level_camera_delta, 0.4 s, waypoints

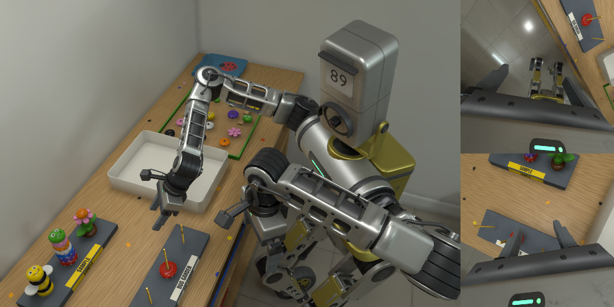R -210 898 686, -49 86 -12, -24 0 97, 63. L 63 669 448, 0 100 0, -33 0 95, 110. Base. Camera 1069, 0 69 73, 100 -1 0

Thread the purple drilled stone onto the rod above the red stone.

R478519647500505500500 L500500500
